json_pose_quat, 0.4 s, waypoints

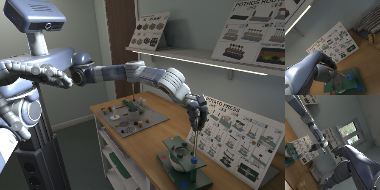R 321 -361 539, 67 23 -71, 36 73 58, 96, tips 15 -12 123, 21 106 124, 4 106 125, -13 107 122, -28 104 102. L 645 -17 300, 1 2 -100, -74 -68 -2, 2, tips 16 -38 124, 24 -54 125, 6 -57 126, -10 -43 56, -22 -42 51. Base. Camera 569 -629 675, -19 91 -37, 98 18 -6
{"right": {"position": [0.321, -0.361, 0.539], "rotation": [0.307, 0.283, 0.879, 0.229], "gripper": 0.096, "thumb": [0.015, -0.012, 0.123], "index": [0.021, 0.106, 0.124], "middle": [0.004, 0.106, 0.125], "ring": [-0.013, 0.107, 0.122], "little": [-0.028, 0.104, 0.102]}, "left": {"position": [0.645, -0.017, 0.300], "rotation": [0.013, -0.916, 0.401, 0.000], "gripper": 0.002, "thumb": [0.016, -0.038, 0.124], "index": [0.024, -0.054, 0.125], "middle": [0.006, -0.057, 0.126], "ring": [-0.010, -0.043, 0.056], "little": [-0.022, -0.042, 0.051]}, "base": [0.000, 0.000, 0.000]}

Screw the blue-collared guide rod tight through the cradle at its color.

{"right": {"position": [0.321, -0.360, 0.539]}, "left": {"position": [0.645, -0.015, 0.301], "rotation": [0.016, -0.914, 0.406, 0.000], "gripper": 0.000, "thumb": [0.016, -0.052, 0.119], "index": [0.022, -0.049, 0.123], "middle": [0.006, -0.047, 0.121], "ring": [-0.011, -0.042, 0.056]}, "base": [0.000, 0.000, -0.001]}
